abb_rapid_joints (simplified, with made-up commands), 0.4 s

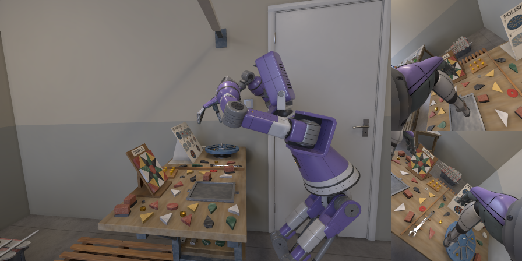R joints 69 109 11 114 113 -95 26, 324 -371 401, 0 0 -100, 100 0 0, 96, tips 15 -12 123, 21 106 124, 4 106 125, -13 107 122. L joints 133 4 -62 92 66 -115 77, 479 -79 343, 0 0 -100, -100 0 0, 96, tips 15 12 123, 21 -106 124, 4 -106 125, -13 -107 122. Torso joints 394. Base. Camera 473 1185 480, 7 -99 -15, -100 -6 -5
T_ROB_R: MoveAbsJ [69.2,108.8,11.0,113.5,113.0,-94.9,25.8], v10, fine, tool0;
T_ROB_R: g_MoveTo 96.0;
T_ROB_R: Set_thumb [14.9,-12.0,123.1];
T_ROB_R: Set_index [21.1,105.6,124.2];
T_ROB_R: Set_middle [3.9,106.3,125.3];
T_ROB_R: Set_ring [-12.6,106.7,121.6];
T_ROB_L: MoveAbsJ [133.4,4.1,-61.9,92.2,66.0,-115.1,77.0], v10, fine, tool0;
T_ROB_L: g_MoveTo 96.0;
T_ROB_L: Set_thumb [15.1,12.0,123.1];
T_ROB_L: Set_index [21.1,-105.7,124.2];
T_ROB_L: Set_middle [4.0,-106.3,125.3];
T_ROB_L: Set_ring [-12.5,-106.9,121.6];
Set_torso [394.4];
Set_base [0.0,0.0,0.0];

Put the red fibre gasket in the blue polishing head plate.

T_ROB_R: MoveAbsJ [69.4,108.7,10.9,113.5,112.9,-95.0,25.8], v20, fine, tool0;
Set_base [-0.2,-8.6,0.4];
